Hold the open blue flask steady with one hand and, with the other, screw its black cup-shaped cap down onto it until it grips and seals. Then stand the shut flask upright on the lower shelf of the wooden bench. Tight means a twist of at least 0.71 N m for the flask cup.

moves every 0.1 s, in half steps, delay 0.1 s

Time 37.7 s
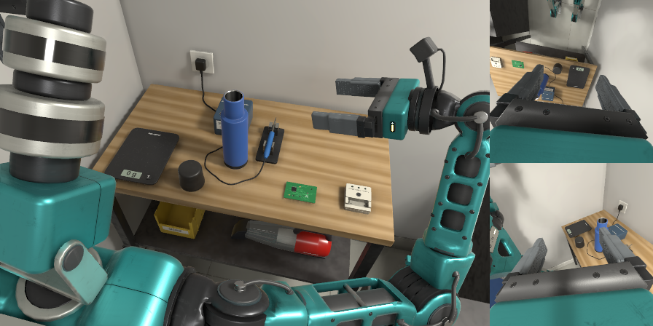C549 R532594366417530548551501586094e567639300 L428570355500600500402500522094e368550331

hold
L504504505499498498500
L512508510499496496500
L526516525497490492500e505510532
L542524540495486487500
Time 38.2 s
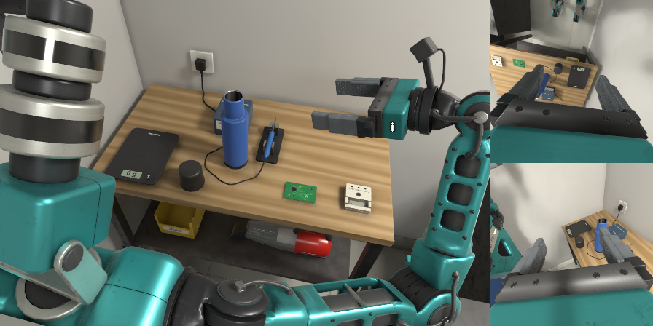C549 R532594366417530548551501586094e567639300 L430571357502600499402502520094e368550332

L553532553493482481500
L562538558492478479500
L567538561492476477500e522512537
L568538565492476477500e523514534
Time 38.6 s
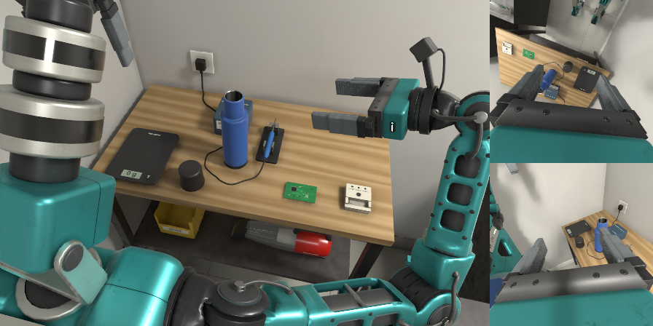C549 R532594366418530548551501586094e567639300 L442578368516599495401516504094e372553342

L568540565492476477500e524516536
L566540565492476477500e523520539
L566538565492476477500e524522538
L568538565491476476500e526524537
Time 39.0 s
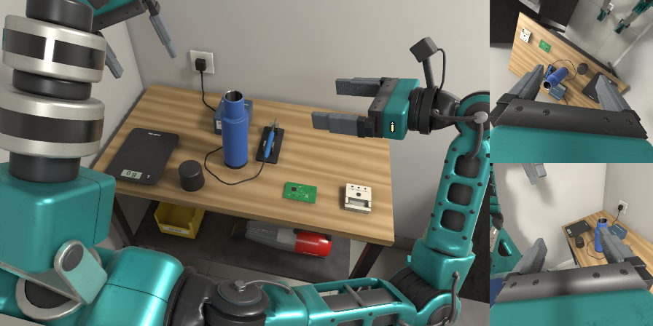C549 R532594366418530548551501586094e567639300 L457587383533594493406532485094e378557350

L569538566493474475500
L567538567494474477500
L564538566492476477500
L567536567492476477500
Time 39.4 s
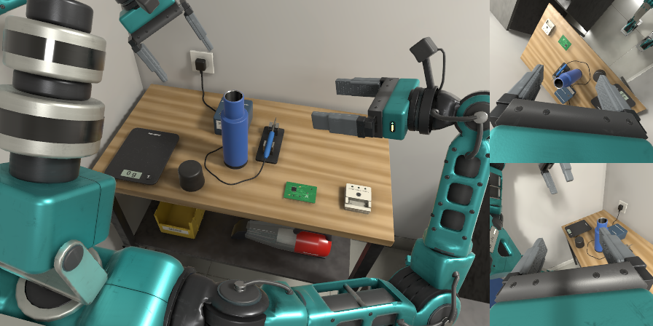C549 R532594366418530548551501586094e567639300 L472595397550586495418545465094e384563358

L564534564494476479500
L557530556495480481500e532528524
L541522543496484484500e525522516
L527514528498488490500e515516512
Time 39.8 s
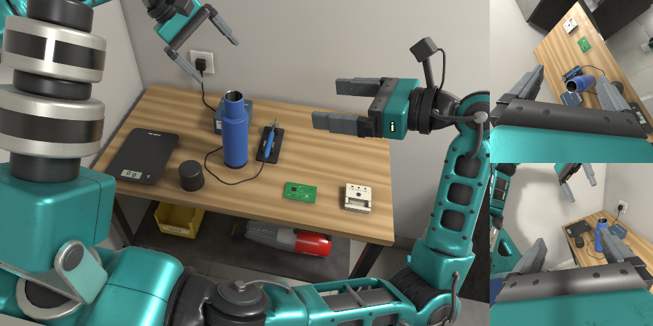C549 R532594366418530548551501586094e567639300 L485603410563578499432554450094e392570366

L514508516498494494500e509508507
hold
hold
hold
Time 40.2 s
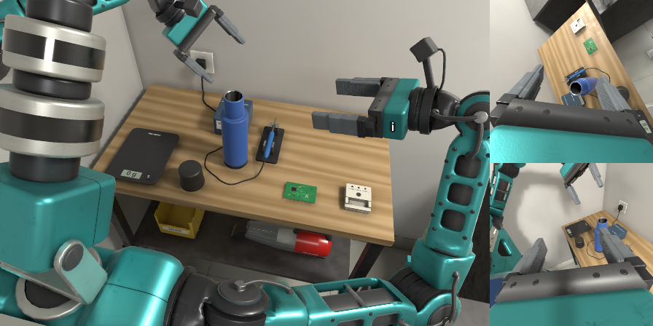C549 R532594366418530548551501586094e567639300 L488604413565576501436556447094e394572368

L500498500e494508506
Le490522519
L500500500e488532526
Le490536525
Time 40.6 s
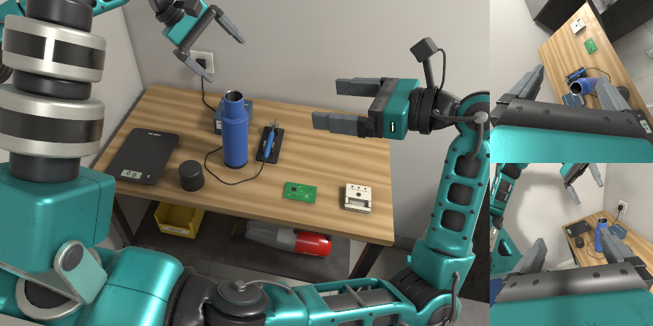C549 R532594366417530548551501586094e567639300 L488604413565576501436556447094e393575369

Le492538524
Le496540525
Le500540523
Le501540521
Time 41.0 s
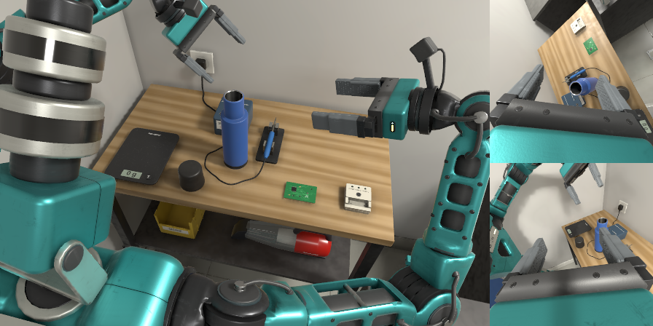C549 R532594366417530548551501586094e567639300 L488604413565576501436556447094e392583375

Le505542519
Le509544518
Le514542516
Le516544513
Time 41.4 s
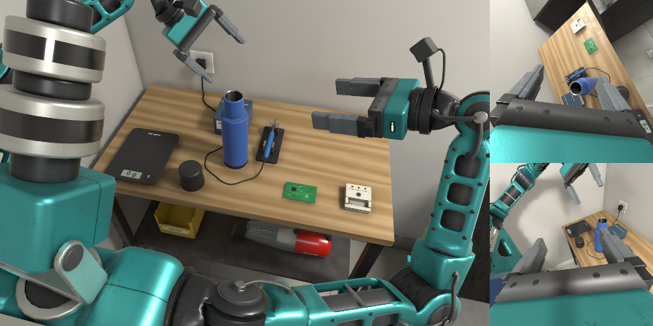C549 R532594366417530548551501586094e567639300 L488604413565576501436556447094e393592379

Le519544512
Le522544509
Le525542506
Le531540504
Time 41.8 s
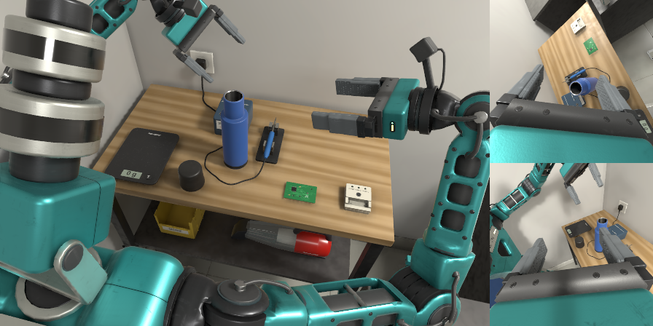C549 R532594366417530548551501586094e567639300 L488604413565576501436556447094e397601382

Le534540500
Le535538498
Le537532495
L502500499502500499500e536530493
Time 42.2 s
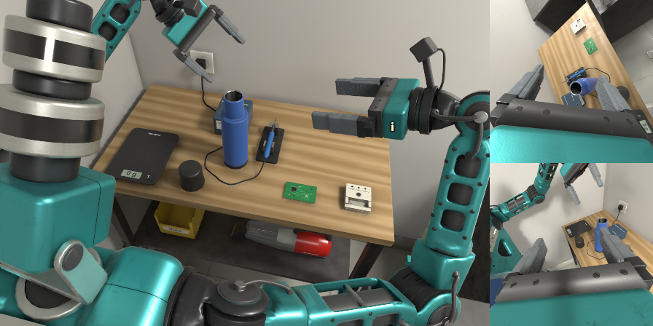C549 R532594366417530548551501586094e567639300 L488604413565576501436556447094e404610382

Le539530490
L500500500500500500500
hold
hold
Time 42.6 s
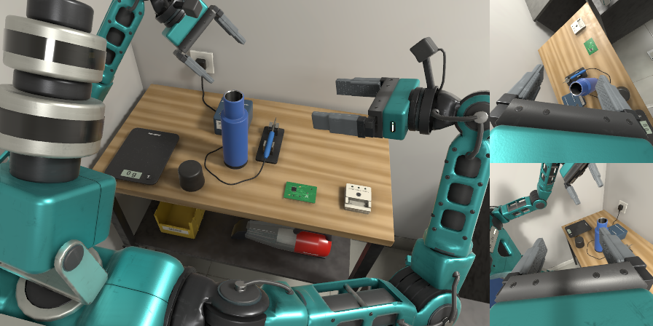C549 R532594366417530548551501586094e567639300 L488604413566575501436556447094e411616381

hold
R497508503 L495512498497496499500
R493518509499502498500 L487526494495490498500
R484534521499506498500 L475548490490482495500e464564511
R478546527499510498500 L467568484485478495500e448582510
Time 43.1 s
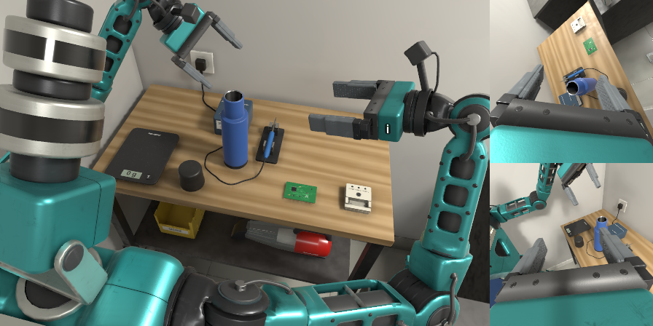C549 R531597367418531549552501586094e567640299 L486608412567575503440556442094e409620382

R474558533499512496500 L461582480481474494500e449596501
R471566536499514496500 L461588480480472492500e452604490
R467568538499516498500 L460590483482470492500e453602481
R466568536499516498500 L458590483483470494500e452594473
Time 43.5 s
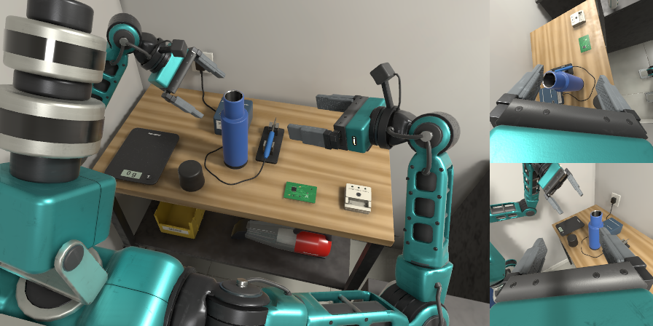C549 R524610375424533556560500580094e566647297 L477626408570571507457550425094e398640382

R466568536499518498500 L457586488482470496500e452584468
R467568538500520500500 L459582492483468495500e455576463
R467566538501522502500 L462578495484468497500e458566462
R467564538503524503500 L464572496484470497500e463556462
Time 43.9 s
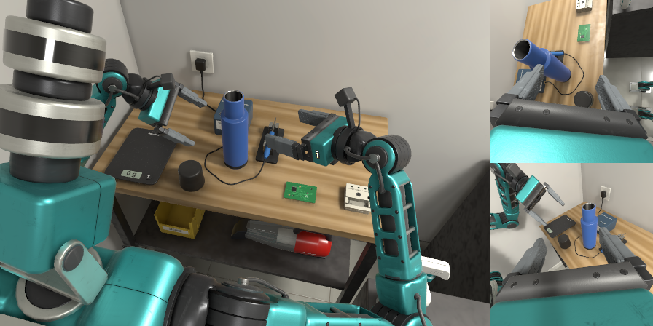C549 R517625383433533567571500571094e562656293 L468645405570570515479540411094e388660375

R467564538505524502500 L465564498482470498500e469548462
R468564539506524504500 L468558499482468498500e474542465
R468564539506524506500 L470552500483468500500e478536468
R469564539506522506500 L470550500483470500500
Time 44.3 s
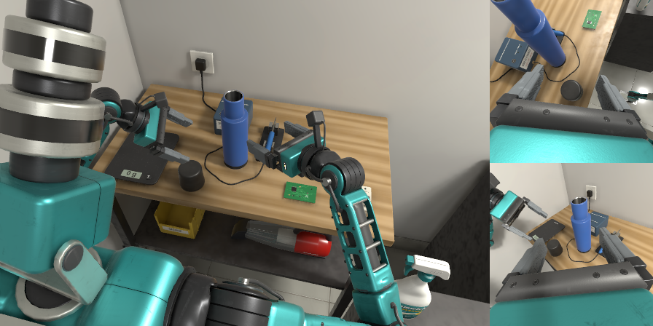C549 R509639392446528579582500557094e557664290 L461659405567571523502528404094e380671367

R472562540508522504500e447560506 L470548498482470498500
R470562541510522503500 L470546498482470498500
R471562543510522503500 L470544498482470498500
R475564541508520504500 L471542498482470498500
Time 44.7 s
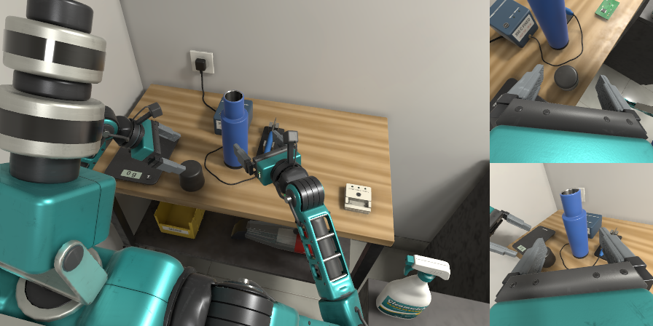C549 R503653401458521589591500543094e546677291 L454669405562574528525515404094e376678359

R475558537508518504500 L472542499482470498500
R477550532507516502500 L476538498484474497500
R485536523504510501500 L482526498489480498500
R492522513503506501500 L489516498493488498500e503510484
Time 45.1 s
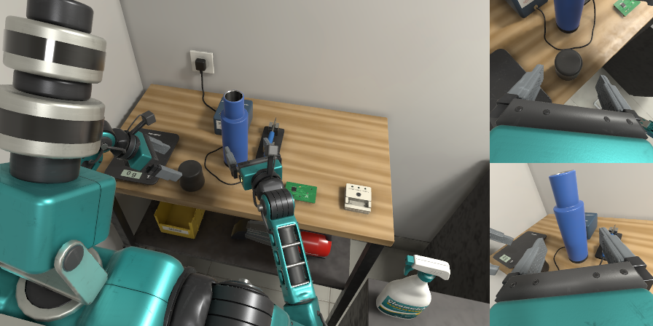C549 R497665409470515594595500531094e530689292 L448678404557576531545502411094e373683353

R498510505 L496508499496494499500
hold
hold
hold
hold
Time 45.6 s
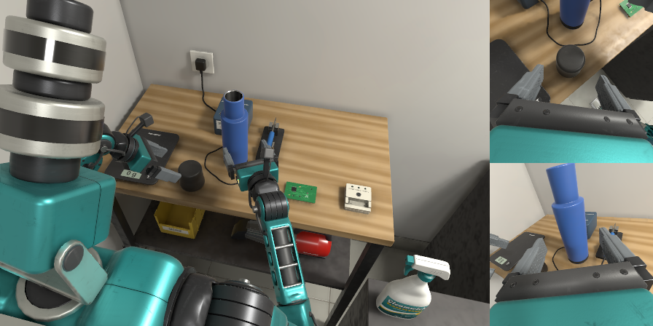C549 R497667410471514595596500529094e526690292 L447679404556577531549500413094e373684350

hold
R503500501
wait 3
R495500510 L503506503
R492502524 L512514509
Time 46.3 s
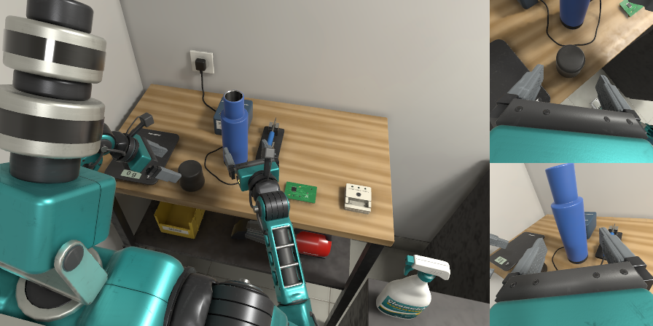C549 R497667410471514595596500529094e526690292 L447679404556577531549500413094e373684350

R485506546 L521526518
R478510563 L530534523
R474510573 L535544526
R472508576 L537550525
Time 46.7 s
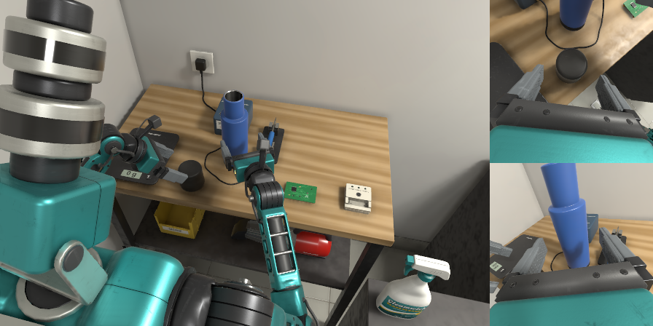C549 R494668419471514595596500529094e522690301 L451684408556577531549500413094e375684351

R477506572 L533546520
R482506562 L529538515
R485508546 L521528511
R488506536 L516522509
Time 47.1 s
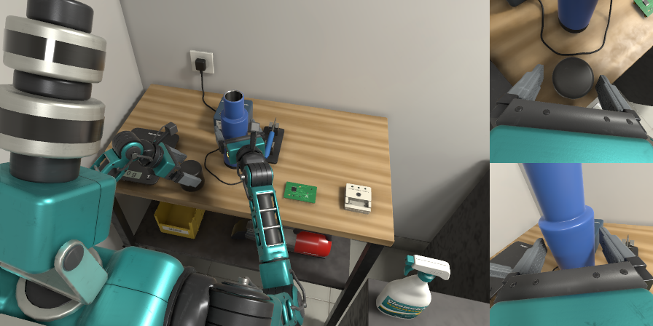C549 R489670435471514595596500529094e517688315 L459694412556577531549500413094e380685350

R494504524 L510514505
R496504512 L505508502e509504495
R498502505 L503504501
hold
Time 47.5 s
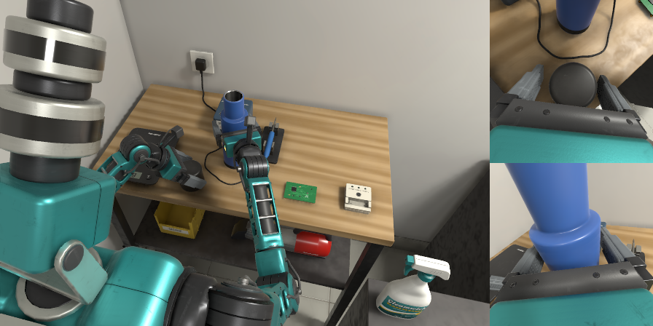C549 R487671441471514595596500529094e515686320 L461698414556577531549500413094e382685350

hold
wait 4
R500502500
hold
hold
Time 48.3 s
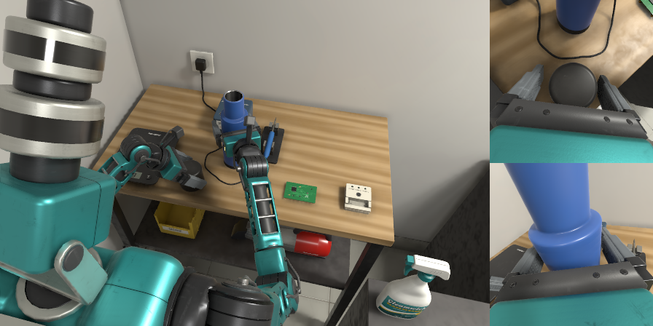C549 R487671441471514595596500529094e515686320 L462698414556577531549500413094e382686350

hold
R500500500500500500460 L500500500500500500460
R500500500500500500460 L500500500500500500460
R500500500500500500460 L500500500500500500460
L500500500500500500460
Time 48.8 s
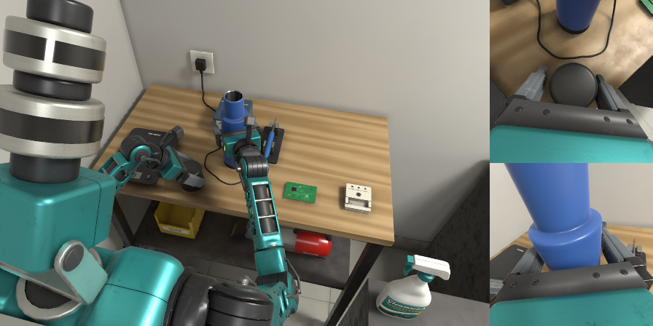C549 R487671441471514595596500529089e515686320 L462698414556577531549500413077e382686350

R500500500500500500460 L500500500500500500460
R498500501500500500460 L500500500500500500490
R498500501500500500490 L500500500500500500490
R497500499500500500490 L500500500500500500490
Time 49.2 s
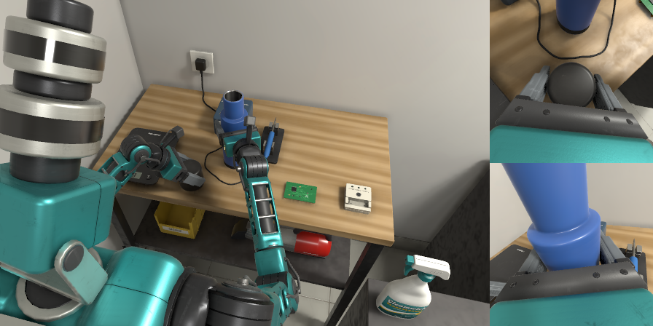C549 R487671441471514595596500529077e515686320 L462698414556577531549500413074e382686350

R499500498500500500490
hold
R497492499500498500500 L500494500
R497480497500494500500 L497482499502500499500
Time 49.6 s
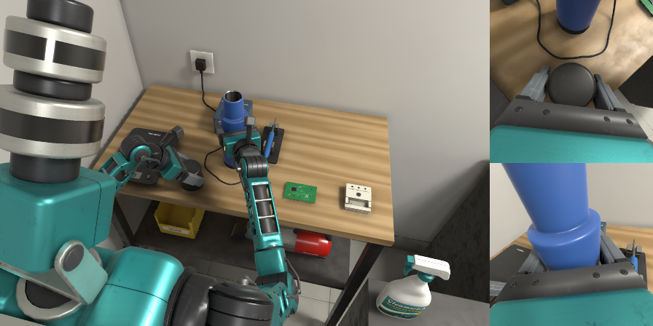C549 R487671441471514595596500529077e515686320 L462698414556577531549500413074e382686350

R496462482501488502500 L492460495503498497500
R492444460503480501500 L484436491504498492500
R484450433502474499500e574480475 L481418490505498490500
R479472408502470499500e580484452 L481406490507496489500
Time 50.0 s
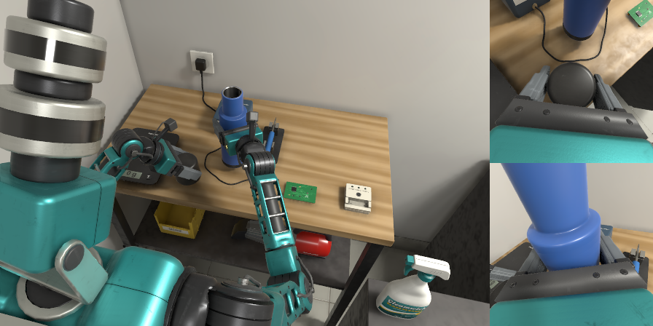C549 R485663435460514591592500540077e521684319 L459687413559574534550500413074e381685351

R477490391500468500500e574488435 L483398489507494489500
R476494387502468499500e568484430 L485396488507496489500
R477494389502470499500 L488398485505496492500
R478494387500470500500 L493400481505496492500
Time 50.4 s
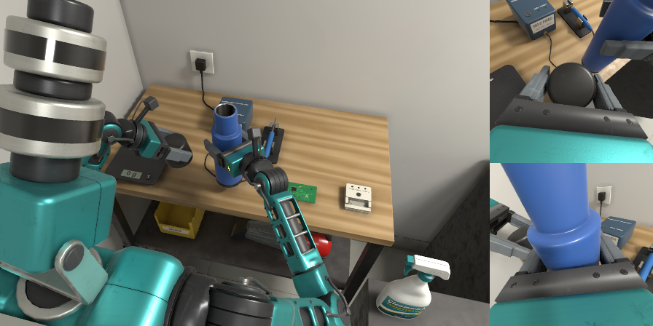C549 R480662411441514579580500560077e537681306 L455665410563567540553500415074e380682355

R479494390501470502500 L501400474504496494500e505456549
R480494399503472501500 L507402468503496497500e489436564
R484496421502476499500 L513408461e485418569
R489496447502484499500 L520412456500498500500e491406569
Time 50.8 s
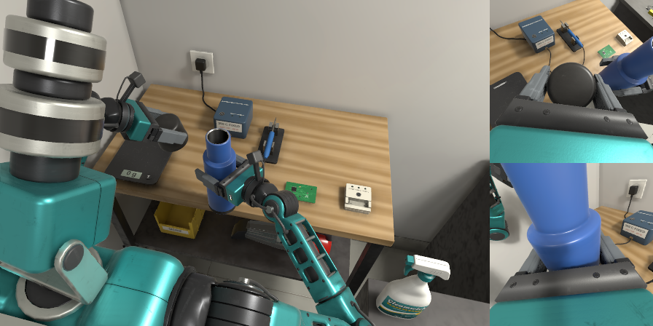C549 R476661388425514565566500575077e549675291 L456643404564563544556501417074e381672366

R495496470500492500500 L526414454498498501500e498396565
L527414452496498501500e508386557
L533422452497496503500e517382547
R500498500 L546436451496496506500e526378535
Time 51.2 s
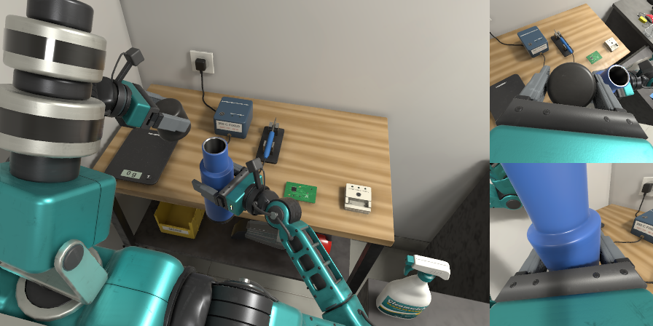C549 R475661383422514561561500579077e551672287 L462624394563564544558500418074e381649380

L558458455493498509500e535388521
L567482461491498510500e546406509
Re501502502 L569500468491498512500e548424502
L563510475491498512500e545440496
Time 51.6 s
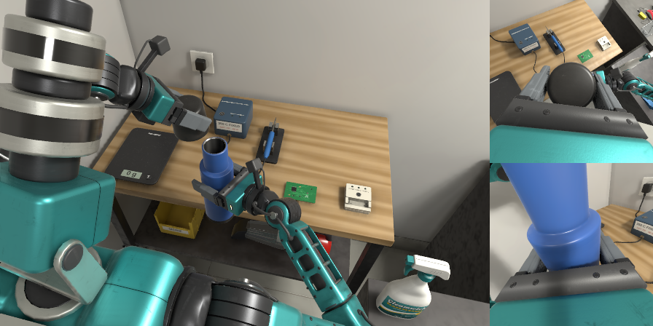C549 R475661383422514561561500579077e551672287 L475618384556571542560500420074e389624385

L551510482493498509500e540460494
L534506488495500504500e534486494
L519502493496500501500
hold
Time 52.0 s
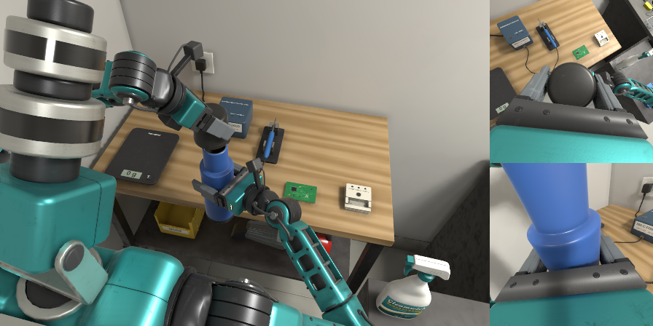C549 R475661383422514561561500579077e551673287 L485619381551577539561500421074e398615384

hold
hold
L499504498
L501508497
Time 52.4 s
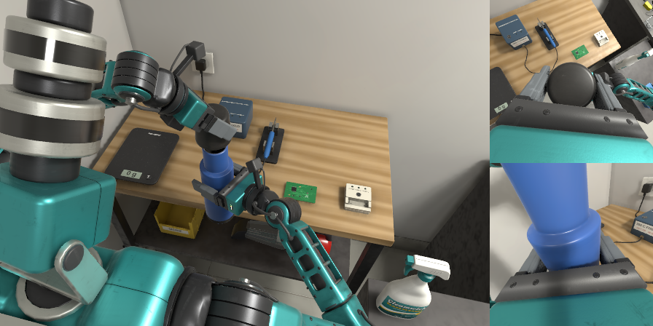C549 R475661383422514561561500579077e551673287 L485619381551577539561500421074e399615384

L502516499
L501520497
L501522497
L499520498
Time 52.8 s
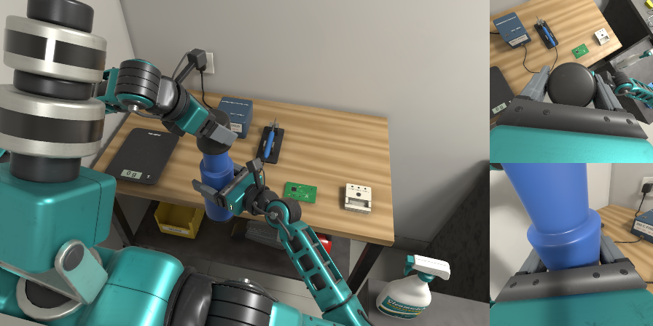C549 R475661383422514561561500579077e551673287 L485623380551577539561500421074e399617384

L500518500
L500516500
L500512500
L500506500
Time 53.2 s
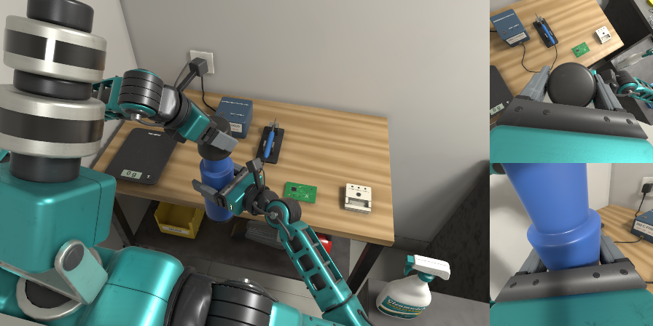C549 R475661383422514561561500579077e551673287 L486627380551577539561500421074e398620385

hold
hold
L499508498
L499516498
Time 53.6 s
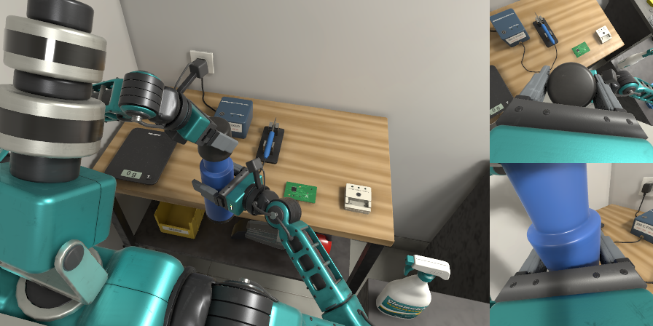C549 R475661383422514561561500579077e551673287 L486628380551577539561500421074e398620385

L500528500
L500536500
L498534501
L499526498
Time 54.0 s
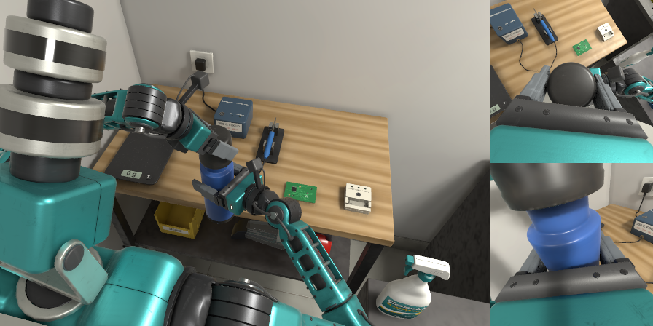C549 R475661383422514561561500579077e551673287 L486635380551577539561500421074e397624385

L499516498
L500510500500502500500
L501504497500514500500
L503502497500526500500
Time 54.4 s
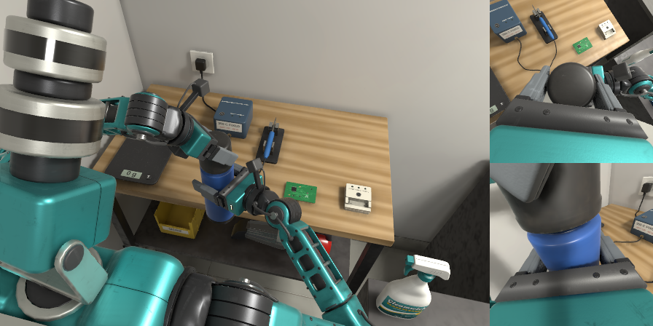C549 R475661383422514561562501579077e551673287 L486638380552577538559500420074e395626385

L502500495500532500500
L502500495502534499500
L502502495502534499500
L502502495500532500500
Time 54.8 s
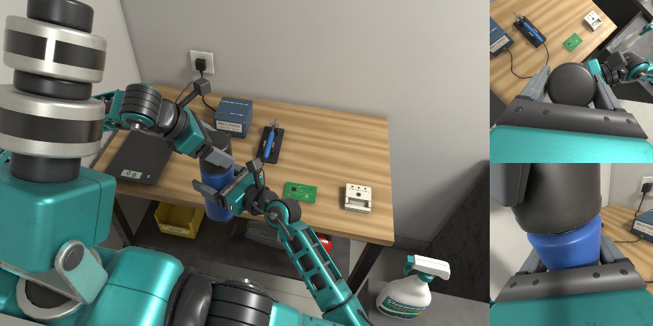C549 R475661383422515561562500579076e551673287 L486638379559577525538500408074e391629385

L502500495500532500500
L502500495500534500500
L502502493499534498500
L502502493499532498500
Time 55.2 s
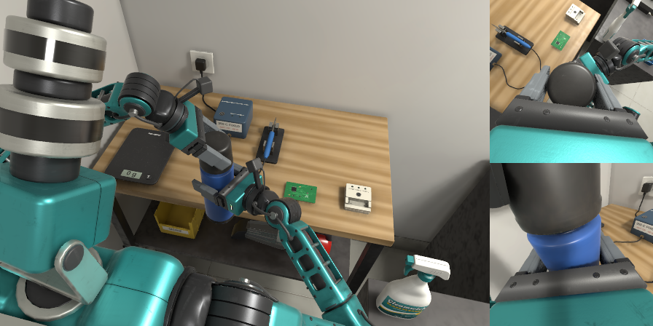C549 R475661383422515561562501579076e551673287 L486638378563577509514500401074e388631385

L502500493500532500500
L500502494500532500500
L500502494499532498500
L500502494499530498500
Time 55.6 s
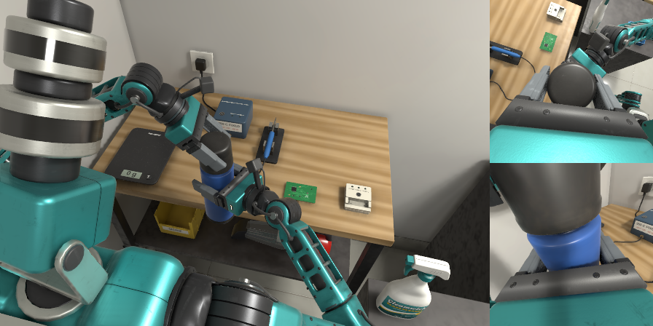C549 R475661383422515561562500579076e551673287 L486638377564577493490500401074e388632385

L501500496500520500500
hold
hold
L500502500499500498517
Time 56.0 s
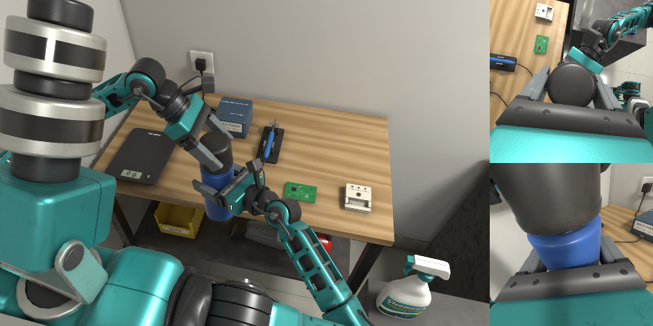C549 R475661383422514561562500579076e551673287 L486638376562577486478500402074e389633385

hold
hold
hold
L499500498501500502500
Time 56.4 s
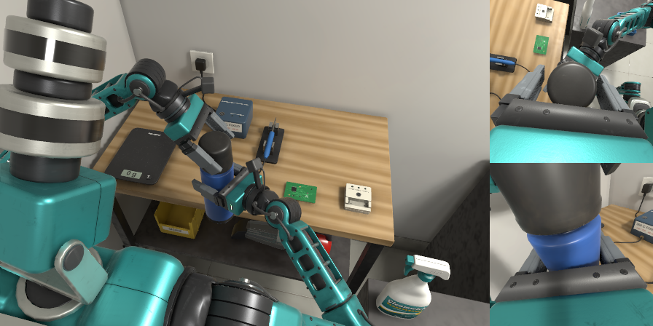C549 R475661383422514561561500579076e551673287 L486638377563576486478500402091e388634385

L497502499503500509500
L496502499505500519500
L494504500506500528500
L494506502507500531500
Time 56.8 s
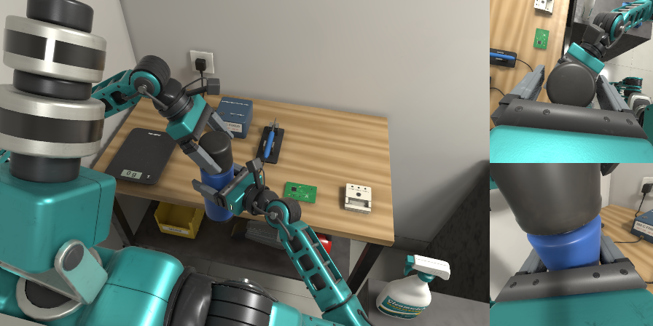C549 R475661383422514561561500579076e551673287 L486639376555583488478500402091e391630385

L492506503508500533500
L492504501508500533500
L491504499508500533500
L492504501507500531500e539452490
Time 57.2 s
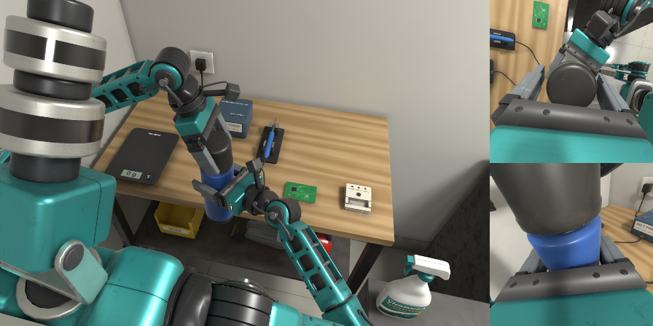C549 R475661383422514561561500579076e551673287 L484640377532594493478500402091e399621384

L492502503507500531500e534444488
L490502502507500531500e531440485
L491502499506500530500e532448482
L494502500504492524500e527452482
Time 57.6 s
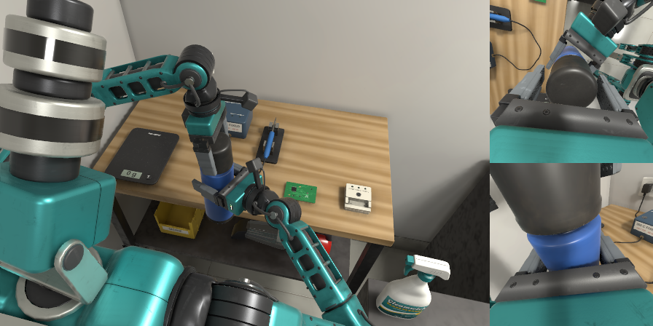C549 R475661383422514561561500579076e551672287 L482641377508600498478500402091e406609382

L496500501503458514500
L498498501501420504500e500476494
L500500500500404500500
L500500500500402500500
